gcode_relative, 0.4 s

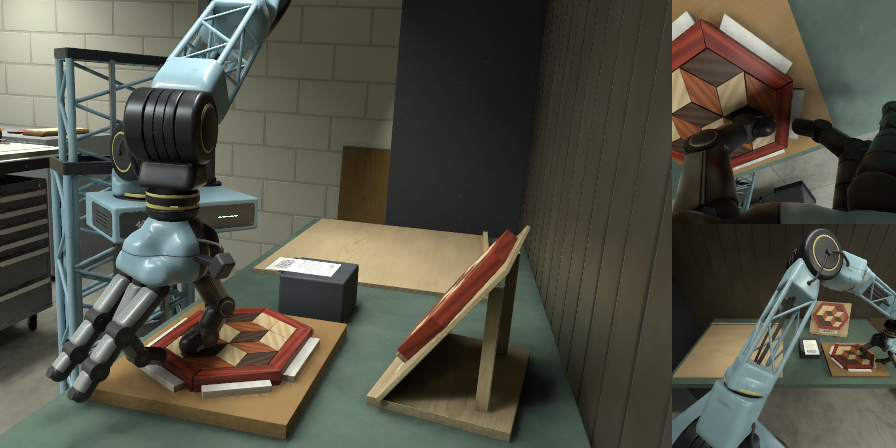R 767 -243 44, -1 0 -100, 14 -99 0, 19, tips 0 -22 158, 30 124 157, 0 20 160, -30 122 160. Base. Camera 1388 -508 361, -76 62 -21, 62 78 6

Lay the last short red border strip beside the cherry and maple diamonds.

G91 G1 X-0.4 Y3.1 Z67.8 A0.0 B0.0 C0.0 S37.7
M100 (thumb) 0.0 -9.7 -0.1
M100 (middle) 0.0 10.7 0.1
M100 (ring) 0.0 -0.3 -0.1
